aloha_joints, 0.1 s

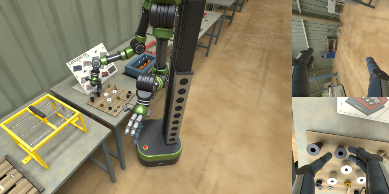R joints -18 11 72 35 -61 117, 532 -19 913, 0 0 -100, -36 -93 0, 40, tips 0 -29 145, 12 28 147, -12 27 146. L joints 68 -5 135 0 -100 0, 260 664 1246, 36 87 -34, -13 -32 -94, 126, tips 0 75 145, 12 -74 147, -12 -74 147. Torso joints 833. Base. Camera 252 1067 1846, -8 -73 -68, -100 10 1
[1.192, -0.089, 2.358, 0.007, -1.742, -0.006, 1.00, 0.000, 0.075, 0.145, 0.012, -0.074, 0.147, -0.012, -0.074, 0.147, -0.307, 0.201, 1.251, 0.613, -1.063, 2.044, 0.32, 0.000, -0.029, 0.145, 0.012, 0.028, 0.147, -0.012, 0.027, 0.146, 0.833, 0.000, 0.000, 0.000]

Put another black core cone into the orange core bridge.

[1.192, -0.090, 2.358, 0.007, -1.741, -0.006, 1.00, 0.000, 0.075, 0.145, 0.012, -0.074, 0.147, -0.012, -0.074, 0.147, -0.307, 0.214, 1.187, 0.627, -1.017, 2.019, 0.32, 0.000, -0.029, 0.145, 0.012, 0.029, 0.147, -0.012, 0.027, 0.146, 0.833, 0.000, 0.000, 0.000]
